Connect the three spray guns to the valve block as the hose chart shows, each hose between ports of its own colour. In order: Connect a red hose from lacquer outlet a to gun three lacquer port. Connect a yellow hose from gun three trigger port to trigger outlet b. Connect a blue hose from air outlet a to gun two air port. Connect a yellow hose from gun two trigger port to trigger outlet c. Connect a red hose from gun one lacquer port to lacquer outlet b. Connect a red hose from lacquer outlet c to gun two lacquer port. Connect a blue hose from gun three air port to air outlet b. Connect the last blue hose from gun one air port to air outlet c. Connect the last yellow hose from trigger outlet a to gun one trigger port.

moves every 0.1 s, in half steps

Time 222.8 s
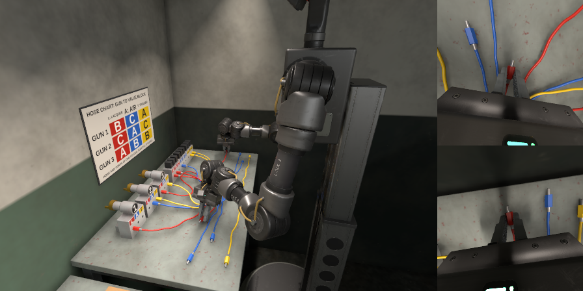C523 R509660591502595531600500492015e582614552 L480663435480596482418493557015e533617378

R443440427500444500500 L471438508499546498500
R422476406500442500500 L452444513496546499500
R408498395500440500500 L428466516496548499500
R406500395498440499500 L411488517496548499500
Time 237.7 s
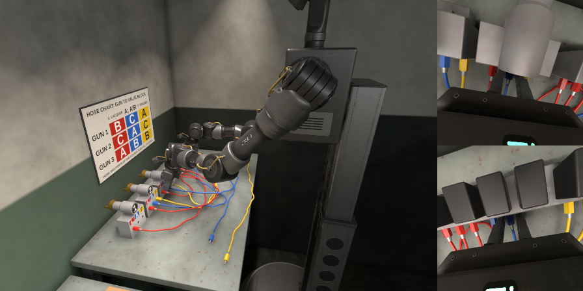C523 R448659549469595507522500598025e542605533 L434660484470595507522500598025e500598422

hold
hold
R507480498500506500500 L505480497500494500500
R516462501500514500500 L515462492500486500500
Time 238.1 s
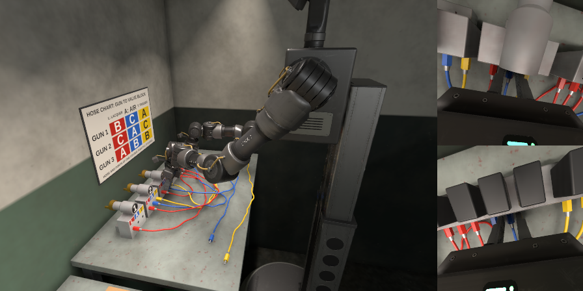C523 R449657549470595508524500597025e542605533 L435658484470595506519500598025e500598422

R549460519500532500500 L535456467502470499500
R580470539500548500500 L554466437502454499500
R603486554500556500500 L568482412502446499500
R611496560500556500500 L575494403502444501500
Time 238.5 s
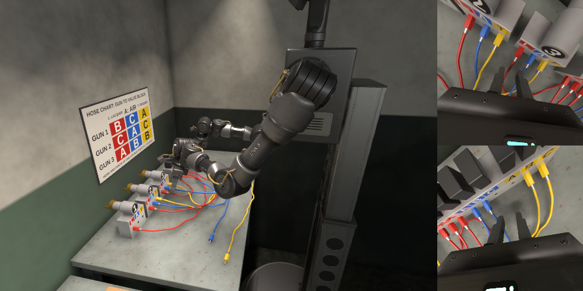C523 R466652557473595517555500584025e554611535 L446652470470595499487497599025e509607413

R612504565500556500500 L576502398502444501500
R612504565501558498500 L577504396502444499500
R614504565501560498500 L578506394502444499500
R617504564501558498500 L579506394502444499500
